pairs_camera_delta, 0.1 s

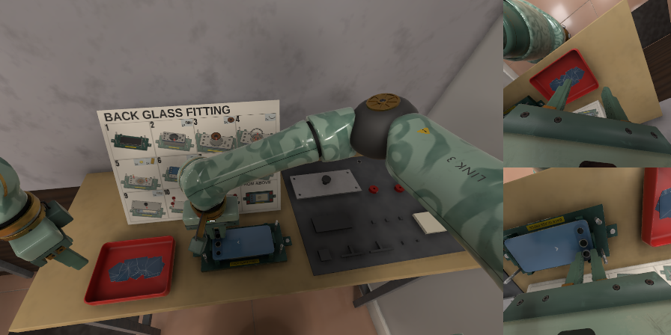R -84 160 529, 0 66 75, -99 8 -7, 14. L -347 162 415, 0 67 74, -79 -46 41, 56. Base. Head -7 49. Camera 547, 0 -66 -75

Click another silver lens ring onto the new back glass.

R: position x=+0 y=+0 z=+1 grip=+15 | L: position x=+0 y=+0 z=+0 | base forward=+0 left=+0 turn_left=+0.0
